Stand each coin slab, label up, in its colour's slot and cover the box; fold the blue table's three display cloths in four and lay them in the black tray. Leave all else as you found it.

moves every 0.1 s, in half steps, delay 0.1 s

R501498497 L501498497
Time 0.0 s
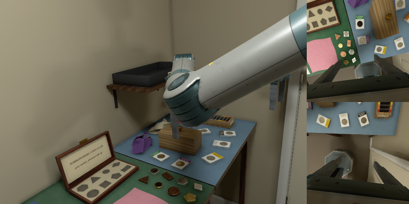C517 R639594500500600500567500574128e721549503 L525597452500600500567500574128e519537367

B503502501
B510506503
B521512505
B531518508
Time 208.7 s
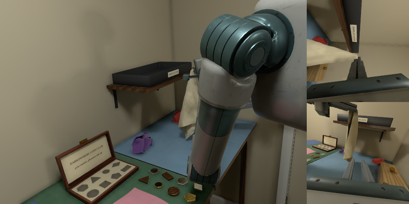C517 R592601526406521528529500596026e716588447 L549547529494502600479402501002e533609408

R493498494499500498500 Le455486522
Le424480521
Le412476523
R497498497 L498498501499498498500e430476523
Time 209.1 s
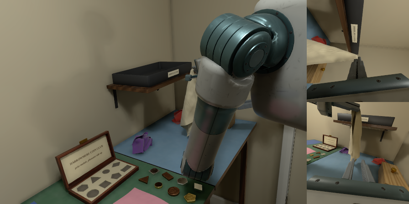C517 R591601526407522528529500596026e716588448 L549547531491502600477403500002e528607411

R492498495 L500500511500494496500e473484525
R489498494499498498500 L500500522501490491500e518492523
R486500491499498496500 L502500527500486489500e545496523
R486500491 L500498528502486489500
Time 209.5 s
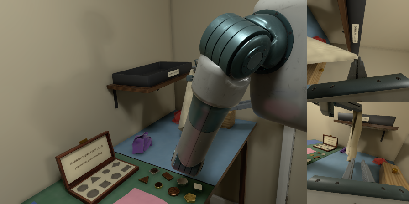C517 R590601525407523528528500596026e715588449 L549547533487502599474403499002e522604415

R484500491499498496500 L500500528502484489500
R484500491 L499500526500486489500
R486498492500498496500 L500500522501488491500
R491498493 L501498515
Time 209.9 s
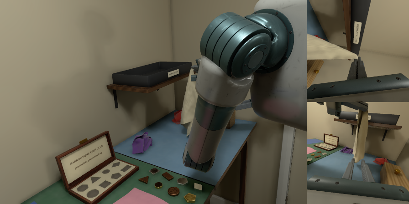C517 R587602524407525526527500596026e715588451 L549548539478503598468405496002e531603418

L500500506501496497500
R496498495
R499498496500500500500 L499498496
R499498496
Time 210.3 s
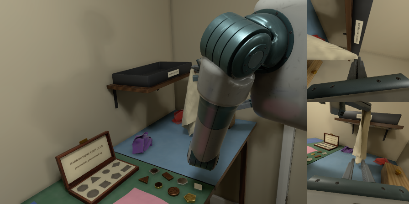C517 R587602524407526526527500596026e714588451 L549548540476503597466406495002e535603420

hold
hold
hold
hold
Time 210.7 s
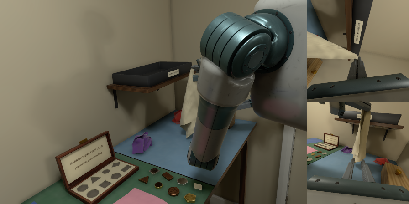C517 R587602524407526526527500596026e714588451 L549548540476503597466406495002e535603420

hold
hold
hold
hold
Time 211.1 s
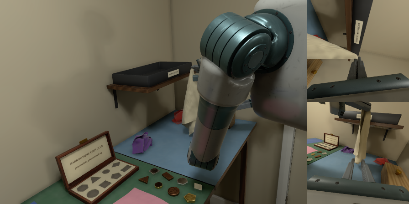C517 R587602524407526526527500596026e714588451 L549548540476503597466406495002e535603420

hold
hold
hold
hold
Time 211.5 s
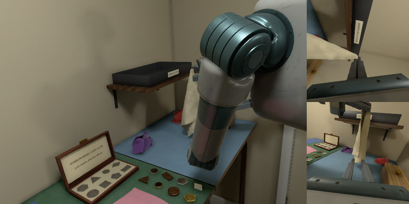C517 R587602524407526526527500596026e714588451 L549548540476503597466406495002e535603420

hold
hold
hold
hold
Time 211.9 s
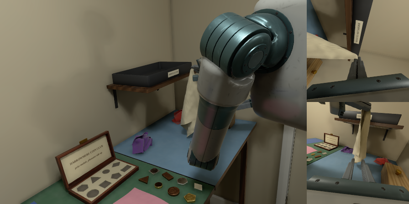C517 R587602524407526526527500596026e714588451 L549548540476503597466406495002e535603420

hold
hold
hold
hold
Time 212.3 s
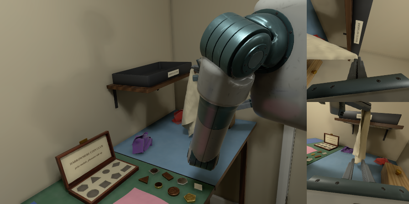C517 R587602524407526526527500596026e714588451 L549548540476503597466406495002e535603420

hold
hold
hold
hold
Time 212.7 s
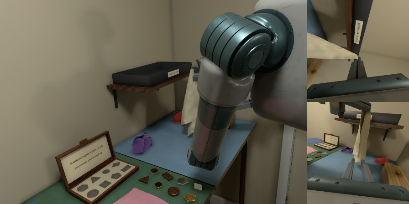C517 R587602524407526526527500596026e714588451 L549548540476503597466406495002e535603420

hold
hold
hold
hold
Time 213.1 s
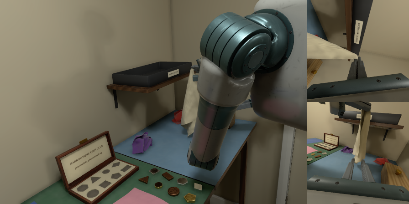C517 R587602524407526526527500596026e714588451 L549548540476503597466406495002e535603420

hold
hold
hold
hold
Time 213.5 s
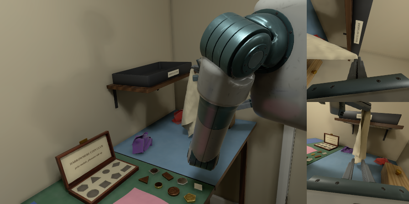C517 R587602524407526526527500596026e714588451 L549548540476503597466406495002e535603420

hold
hold
hold
hold
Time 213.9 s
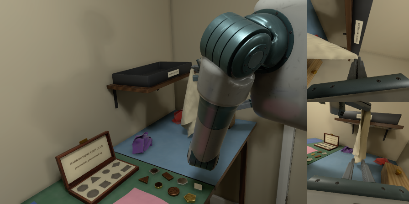C517 R587602524407526526527500596026e714588451 L549548540476503597466406495002e535603420

hold
hold
hold
hold
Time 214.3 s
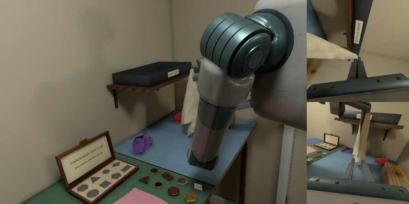C517 R587602524407526526527500596026e714588451 L549548540476503597466406495002e535603420

hold
hold
hold
hold
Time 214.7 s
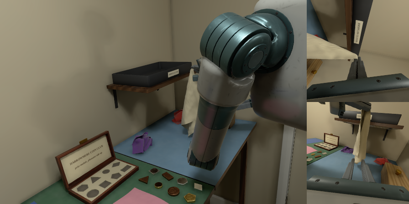C517 R587602524407526526527500596026e714588451 L549548540476503597466406495002e535603420

hold
hold
hold
hold
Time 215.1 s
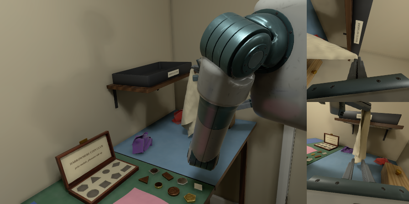C517 R587602524407526526527500596026e714588451 L549548540476503597466406495002e535603420

hold
hold
hold
R494502502501494502497
R488504507501488502500
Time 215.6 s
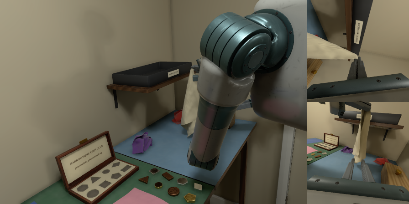C517 R587602524407526526527500596026e714588451 L549548540476503597466406495002e535603420

R482510514500480504500
R476512520500474506500
R474514523501470508500
R473512523502468510500
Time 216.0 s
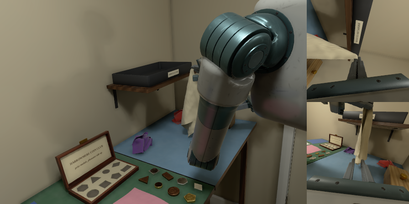C517 R584604527404523515515501599023e710589456 L549548540476503597466406495002e535603420

R472514522501468508500
R472512522499468509500
R470512518501468508500
R470512516501468508500
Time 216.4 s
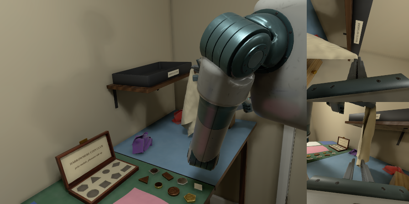C517 R579607531402517496496501600023e699594465 L549548540476503597466406495002e535603420

R465510509500476506500
R459510505
R454508498500494500500
R452506493
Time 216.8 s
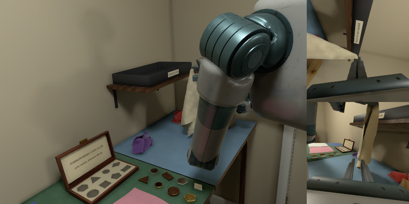C517 R573609533402513483483500599023e687596474 L549548540476503597466406495002e536603420

R460504490
R467502491e481504507
R480500493e491502505
Re496500506
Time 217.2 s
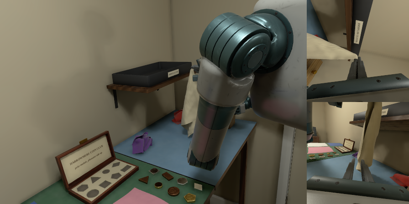C517 R566610533403514482482500598023e682597475 L549548540476503597466406495002e536603420

hold
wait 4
R498498494
R495500491
R489500489
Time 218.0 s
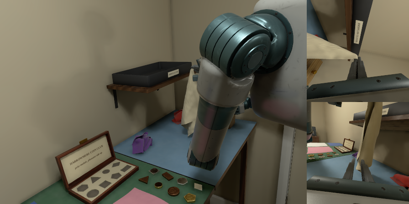C517 R565610532403514482482500598023e682597476 L549548540476503597466406495002e535603420

R485500489
R481500490
R479500491
R477500492
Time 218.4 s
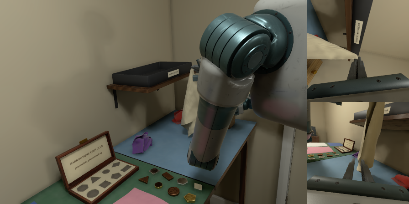C517 R563611531403514482482500598023e681598475 L549548540476503597466406495002e535603420

R478500493
R478500493
R480500493
R483500494
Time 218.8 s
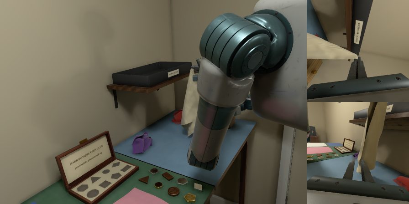C517 R560611530403514482482500598023e678599475 L549548540476503597466406495002e535603420

R485500495
hold
hold
hold
